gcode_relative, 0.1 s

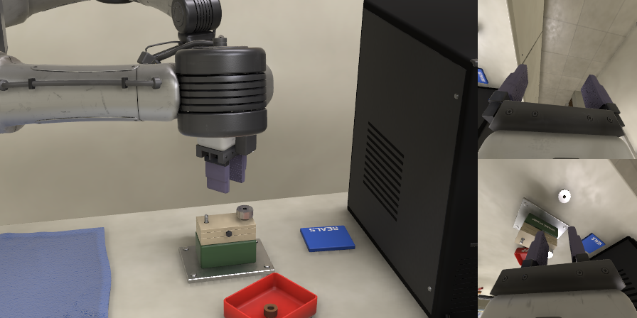R 450 -86 119, 0 0 -100, 71 70 0, 36. L 450 175 161, 0 0 -100, 0 100 0, 94. Camera 223 -1149 650, 21 89 -42, 97 -22 1

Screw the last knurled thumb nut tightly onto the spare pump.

T1 G91 G1 X-2.2 Y10.7 Z-13.9 A0.2 B0.0 C10.5 S36.4
